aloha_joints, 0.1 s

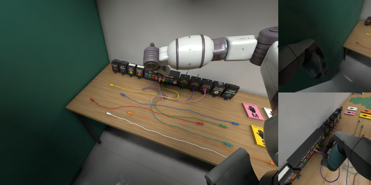R joints 112 64 -106 114 -125 96 7, 680 -434 169, 57 -5 -82, -47 -84 -28, 0, tips 25 44 133, 27 70 136, 9 56 78. L joints 115 87 -68 124 88 -87 51, 538 417 440, -14 -17 -98, -97 -19 17, 6, tips 24 -39 133, 26 -78 135, 9 -54 93. Torso joints 490. Base. Head -27 47. Camera 181 -36 655, 61 -31 -73, -45 -89 0
[2.000, 1.520, -1.191, 2.163, 1.536, -1.522, 0.893, 0.05, 0.024, -0.039, 0.133, 0.026, -0.078, 0.135, 0.009, -0.054, 0.093, 1.949, 1.111, -1.844, 1.988, -2.176, 1.673, 0.126, 0.00, 0.025, 0.044, 0.133, 0.027, 0.070, 0.136, 0.009, 0.056, 0.078, 0.490, 0.000, 0.000, 0.000, -0.470, 0.821]

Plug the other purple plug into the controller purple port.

[2.000, 1.520, -1.191, 2.163, 1.535, -1.523, 0.892, 0.05, 0.024, -0.039, 0.134, 0.026, -0.077, 0.136, 0.009, -0.054, 0.093, 1.888, 1.170, -1.858, 2.016, -2.217, 1.643, 0.212, 0.00, 0.027, 0.051, 0.130, 0.028, 0.063, 0.132, 0.009, 0.056, 0.078, 0.490, 0.000, 0.000, 0.000, -0.470, 0.821]
